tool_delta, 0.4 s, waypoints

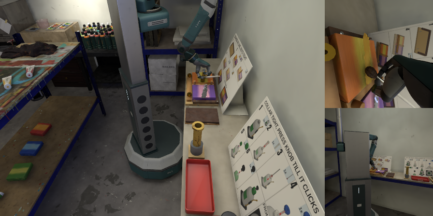R 224 665 1065, 11 85 -51, 97 3 26, 1, tips 18 34 106, 19 55 107, 7 45 63. Base. Camera 735, -4 64 77, 100 6 0

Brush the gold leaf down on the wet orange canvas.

R513508499497500496499t501506497i501495497m500500500 B500500500
